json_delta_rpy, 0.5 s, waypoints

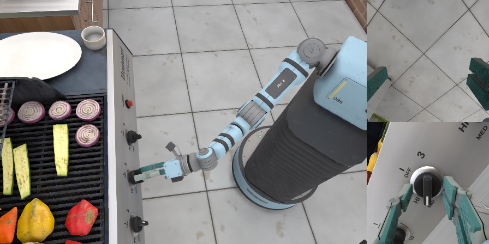R 684 -442 822, 65 -66 -37, -58 -12 -80, 50. L 552 212 812, 0 0 -100, 0 100 0, 120. Camera 862 -207 1724, -42 -24 -87, -60 80 7

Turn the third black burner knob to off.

{"right": {"position": {"x": 0.1, "y": 0.4, "z": -0.6}, "rotation": {"roll": 0.4, "pitch": -0.7, "yaw": 0.0}, "grip": 0.09}, "left": {"position": {"x": 0.0, "y": -0.2, "z": 0.1}}}
